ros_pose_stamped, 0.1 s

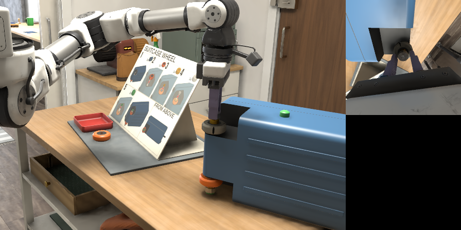R 673 -138 218, 0 0 -100, -80 -61 1, 34. Camera 17 -795 519, 59 74 -32, 78 -62 2
pose: {position: {x: 0.6727, y: -0.1377, z: 0.2177}, orientation: {x: 0.896, y: -0.444, z: -0.001, w: 0.002}}
gripper: {position: 0.0338}

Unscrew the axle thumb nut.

pose: {position: {x: 0.6728, y: -0.1376, z: 0.2177}, orientation: {x: 0.767, y: -0.641, z: 0.000, w: 0.006}}
